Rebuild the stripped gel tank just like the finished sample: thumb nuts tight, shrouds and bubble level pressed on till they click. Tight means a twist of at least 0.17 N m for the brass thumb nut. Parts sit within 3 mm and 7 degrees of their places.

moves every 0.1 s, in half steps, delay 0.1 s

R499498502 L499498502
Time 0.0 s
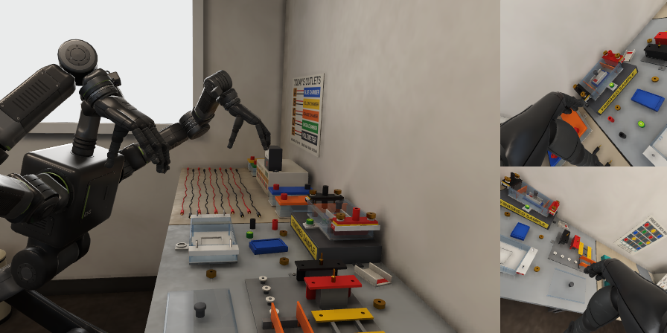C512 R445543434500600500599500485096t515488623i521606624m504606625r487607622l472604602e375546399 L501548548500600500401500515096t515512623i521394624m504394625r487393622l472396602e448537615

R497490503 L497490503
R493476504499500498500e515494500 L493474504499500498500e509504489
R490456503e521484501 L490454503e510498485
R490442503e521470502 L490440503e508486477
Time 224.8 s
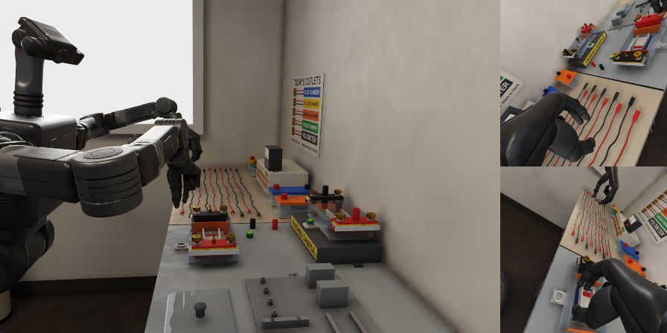C512 R456580491501600500512500599031t515524624i524569625m507570625r490540566l479539559e445542392 L444570601500600500408500538031t515476624i524430626m507430625r490460566l479461560e348542621

R560524403 L529520384
R556530410 L529524380
R546534427 L530524382
R529536455500500500500e482514478 L529524384
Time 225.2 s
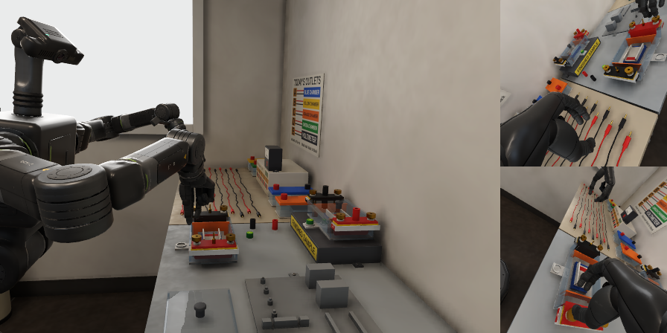C512 R467586474500600500512500599031t515524624i524569625m507570625r490540566l479539559e438547380 L449575579500600500408500539031t515476624i524430626m507430625r490460566l479461560e357544622

R514536475e488510487 L528522382
R504526491 L528524382
L528522382e605520473
R499500498500500500500 L526524383
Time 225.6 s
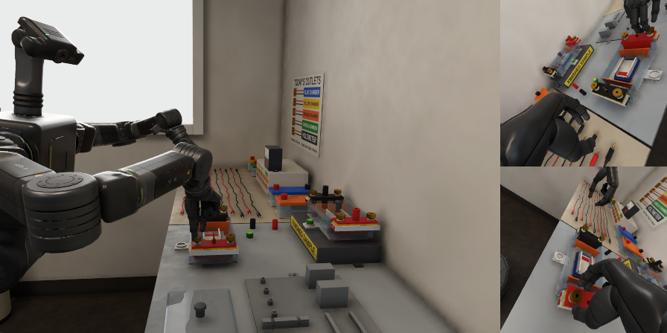C512 R470592470500600500512500599031t515524624i524569625m507570625r490540566l479539559e435550377 L455580557500600500408500538031t515476624i524430626m507430625r490460566l479461560e375549620

L527522385
R498496501 L524528398
L519532418
L511538449
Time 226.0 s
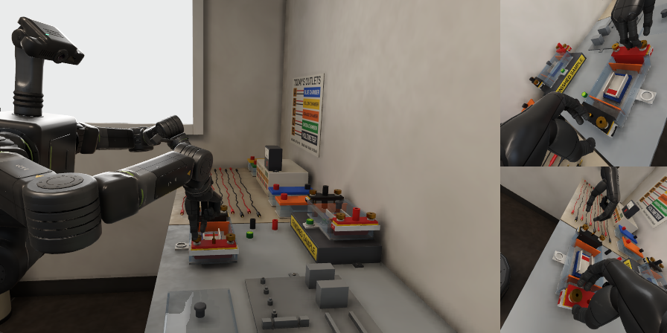C512 R470592469500600500512500599031t515524624i524569625m507570625r490540566l479539559e435550377 L460585536500600500408500539031t515476624i524430626m507430625r490460566l479461560e395554612

L503538474
L500524492
L498508499500500500500
L498500501
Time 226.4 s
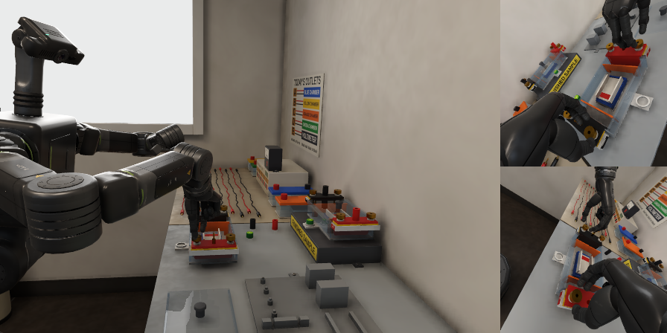C512 R470592470500600500512500599031t515524624i524569625m507570625r490540566l479539559e435550377 L461592531500600500408500538031t515476624i524430626m507430625r490460566l479461560e400558608

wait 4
R496498501 L499498502
hold
hold
R498498501
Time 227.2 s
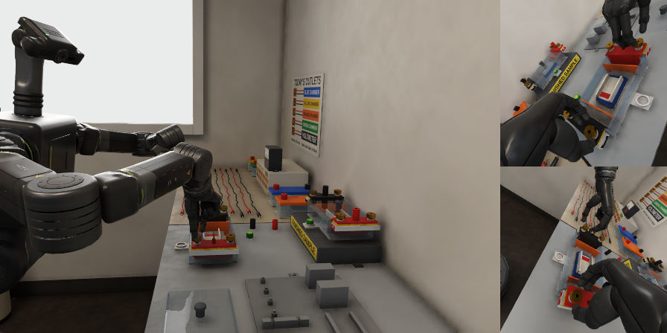C512 R470592470500600500512500599031t515524624i524569625m507570625r490540566l479539559e435550377 L461592531500600500408500538031t515476624i524430626m507430625r490460566l479461560e400558608

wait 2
R499500502t500505500i499496500m500495500 L498498501t500495500i500506500m500505500
R499500502500494500500t500510500i499491500m500490500 L497500503500494500500
R499500502500460500500t501514497i499495499m499494498r500500499l500501499 L497500503500462500500i500507499
R498498501500422500500t501500500i500501500m499499500r500499500l500501500 L498500501502428499500t500496500i500505499m500505500e542502472
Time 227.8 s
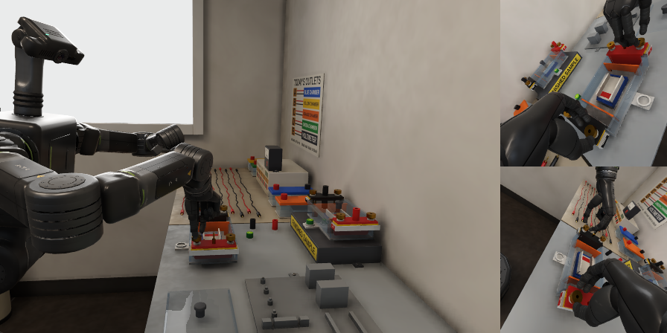C512 R470592470500600500509500600019t515530624i524564625m507564625r490540566l479539559e435550377 L461592532500600500406500535022t515472624i524435626m507434625r490460566l479461560e400558608

R501498502500398500500t500501501i500498501m500498501r500500501 L499498496502404499500t500496500m500505500
R500498500500390500500t501514495i499492498m500491497r500500499l500500499 L501496498501396498500i500502500
R500498500500386500500t500498500i500500501m500499500r500501500l500499501e549504588 L499496498499392498500t501490497i499505499m499505498r500500499l500500499e582488430
R498498501502390499500t500499500i500499500m500500501 L498496499500392500500t500499500i500500501m500501500r500499500l500500501e582450428
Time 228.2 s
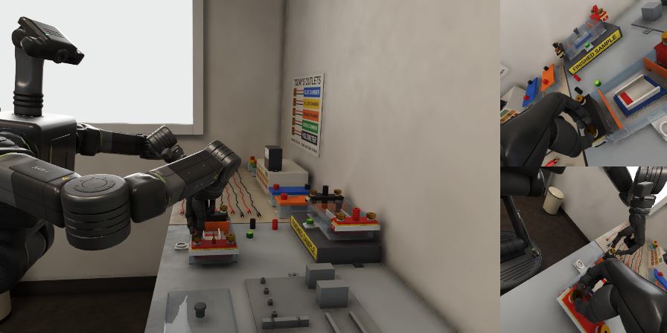C512 R470592470500600500445500584004t516539622i523559624m506558624r490540566l479540559e442553387 L461592532500600500403500474013t515468624i524439625m507440625r490460566l479461560e410559601

R499496502500426500500t501511496i499494498m500494498r500500499l500500499 L498496499502392499500t501492498i499503499m500504499r500500499l500500499e576412429
R496498501500464500500t500496502i500499500m500500501r500500501l500501500 L498496499502396499500t502483494i499508497m500509497r500500498l500500498e563390429
R498504499t500503499i500497499m500497498r500499500 L498500501504428499500t499503501i500499500m500498501r500500501l501500500e539410452
R497512497499504498500t499491503i501504502m500505502r500500501l500500501 L498508501502470499500r500500501l500500501e515444477
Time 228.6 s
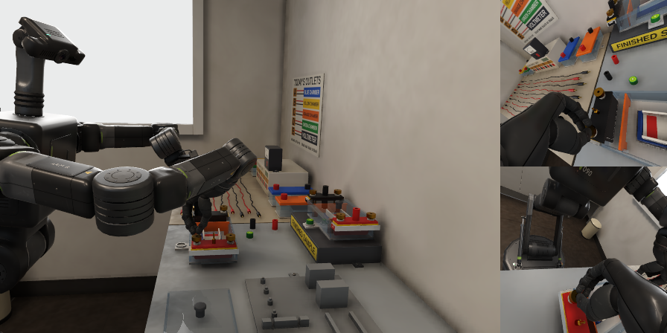C512 R470592471499600501415499553002t516540622i523557624m506557624r490540566l478539559e448552400 L461592531500600500441500419000t517455621i523445623m506446623r490460564l479461558e424546587

R498512499498542499500 L498510501501534502500e484446517
R500508500498588499500 L499506502499584502500e454444552
R500508500500618500500t500498501i501504502 L499506502499616502500i501496502
R500508500500626500500i501505502m500502501 L498506501501626502500i501495502m500496501
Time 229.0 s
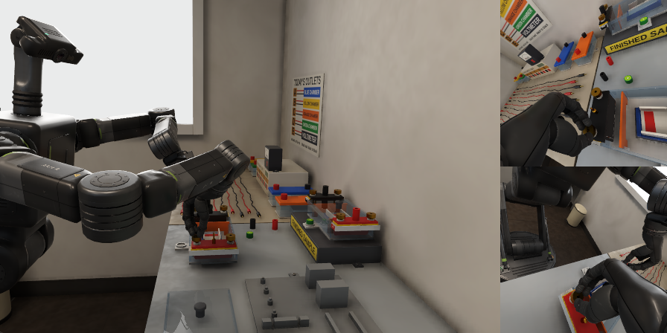C512 R470593470500600500431500572008t515534624i523557624m506559624r490540566l478539560e446553394 L461593531500600500429501429009t515466624i523443624m506442624r490460566l479461560e422533588

R500508500500620500500i501506502e449488419 L498506501500622500500i501494502m500495502
R500508500500612500500i501507502m500502501e455482434 L499506502500614500500i502493502
R498508501502602499500i501508502e466480453 L499506502498604501500
R498508501502596499500i501509502m500503502e478488471 L499508502500598500500i502492502
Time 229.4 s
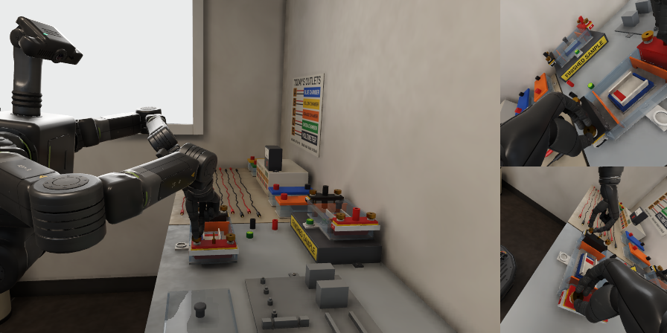C512 R470593470500600499510501599009t515533624i523556624m506559625r490540566l478539560e436551379 L461593532500600501400500508010t515467624i523443624m506440625r490460566l479461560e407534604

R498508501500594500500e491498488 L500508500500596500500m500496502
R500508500501590502500i502510503 L500508500500592500500i502492503
R500508500501588502500i500501500m500503502 L502508499498588501500i502492503
R500508500500586500500i500496499m500504502 L502508499498586501500i502491503
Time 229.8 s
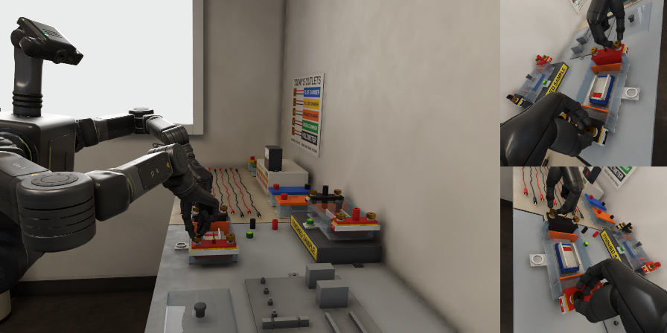C512 R470593471500600500565500576014t515533625i524566627m506559624r490540566l478539560e434549375 L461593532500600501423499563011t515467624i523442625m506440625r490460566l479461560e398535610

R499508498500590500500i499495499 L502508499500590500500i502491502m501497502e517534493
R499508498500594500500 L501508498500594500500
R499506498501598502500m500505503 L499508498500600500500i500501499m501496502
R498506499501608502500e553506595 L497506497500610500500i499505498
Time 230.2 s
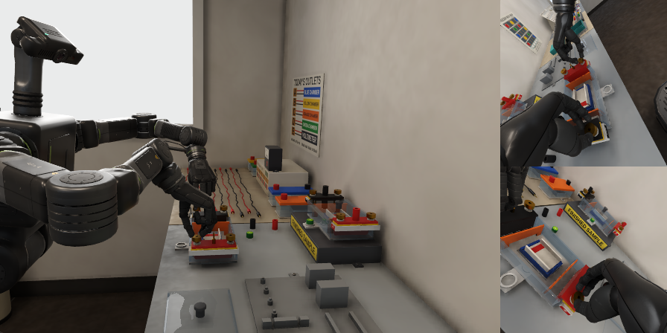C512 R470593471501600500596499527012t515533625i524561626m506559624r490540566l478539560e439550383 L462593532500600500470500595015t515467624i525433627m506441625r490460566l479461560e400539609

R498508501501618502500e555482609 L498506499500620500500i499506499
R496508501499626502500e551446617 L497506497501628502500m501494503
R496506499498620501500m501505504e538426608 L498504499501622502500i499502500
R496500499498582501500m501505504e520436573 L498498499500584500500m500493503
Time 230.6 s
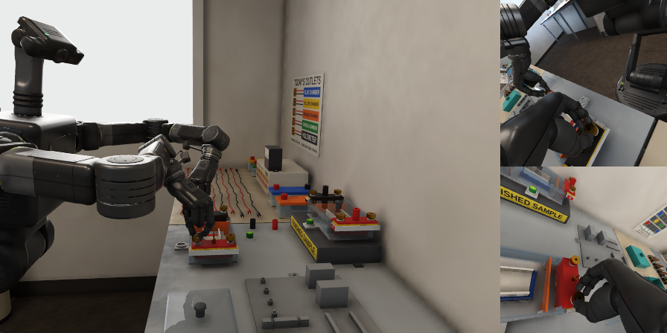C512 R470593471500600501588500453012t515533625i524561626m506560624r490540566l478539560e449546401 L462593532500600500545500589012t515467624i524439626m506442624r490460566l479461560e413544600

R496494499500530500500e505454526 L496492499500530500500
R495496497501464502500e489458474 L496492499500464500500i500501499m500493503
R495498497502412499500 L496496499502414499500
R497498497502382499500 L498496501501382498500m500502499e421490574
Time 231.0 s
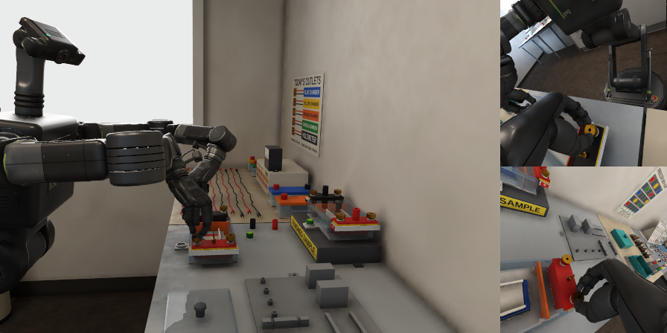C512 R470592471500600500579500439013t515533625i524561626m507561627r490540566l478539560e451535409 L462592532500600500560500580014t515467624i523440625m506435627r490460566l479461560e418544594

R497498497502376499500m500499499 L496498499499376498500m500505498
R499496496502386499500m499496498e448504394 L498496499498386499500e425472554
R499498498502398499500m499496498 L498498499498398499500e442452537
R499496498502406499500m500498498 L499496498499408498500e456438522
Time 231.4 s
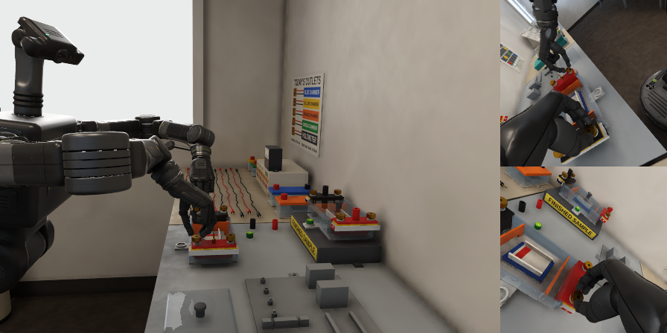C512 R470592470499600499598501520013t515533625i524561626m506562627r490540566l478539560e443534389 L461592532499600501478499598012t515467624i524440625m506439626r490460566l479461560e404541607

R499498498502412499500m500499499 L498498499499414498500
R499498498502416499500 L498498499499418498500
R499500498502418499500 L498500499500416500500
R500498500502418499500 L498498499500416500500
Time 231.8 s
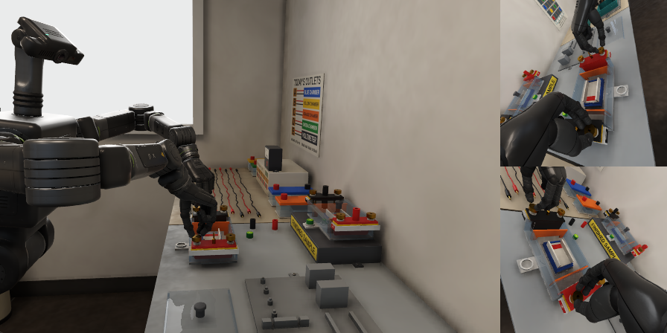C512 R470592470499600499571501570012t515533625i524561626m506560625r490540566l478539560e435535377 L461592532500600501429499570012t515467624i524440625m506439625r490460566l478461560e398531610

R500496500502414499500 L499498498500414500500
R500496500502410499500 L499496498499410498500
R500496500502408499500e517550516 L501496498499406498500
R498500501502404499500 L499498498499404498500
